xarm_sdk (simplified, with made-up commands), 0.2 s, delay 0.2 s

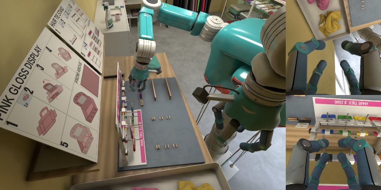R 464 -316 315, 20 -11 -97, 93 32 16, 26, tips 0 -20 123, 20 0 123, 0 19 123, -20 0 123. L 503 141 552, 0 0 -100, 0 -100 0, 42, tips 0 28 123, 28 0 123, 0 -28 123, -28 0 123. Base. Camera 750 185 861, -37 -58 -72, -82 57 -3
right.set_servo_cartesian([463.7, -315.6, 314.7, 170.8, 9.7, 107.6])
right.set_gripper_position(174)
right.move_thumb(0.0, -19.9, 122.9)
right.move_index(19.9, 0.0, 123.0)
right.move_middle(0.0, 19.4, 123.2)
right.move_ring(-19.6, 0.0, 122.9)
left.set_servo_cartesian([502.5, 141.3, 551.6, 180.0, 0.1, 0.0])
left.set_gripper_position(284)
left.move_thumb(0.0, 27.8, 123.4)
left.move_index(27.7, 0.0, 123.2)
left.move_middle(0.0, -27.7, 123.3)
left.move_ring(-27.7, 0.0, 123.3)
base.move(0.0, 0.0, 0.0)

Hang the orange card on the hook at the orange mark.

right.set_servo_cartesian([408.3, -396.4, 288.9, 173.0, 7.2, 106.9])
right.set_gripper_position(175)
right.move_thumb(0.0, -20.0, 122.9)
right.move_index(20.0, 0.0, 123.0)
right.move_middle(0.0, 19.5, 123.2)
right.move_ring(-19.7, 0.0, 122.9)
left.set_servo_cartesian([502.6, 141.5, 551.5, 180.0, 0.1, 0.0])
left.set_gripper_position(283)
left.move_index(28.5, 0.0, 123.3)
left.move_middle(0.0, -28.5, 123.3)
left.move_ring(-28.5, 0.0, 123.3)
base.move(-0.2, -0.1, 0.0)
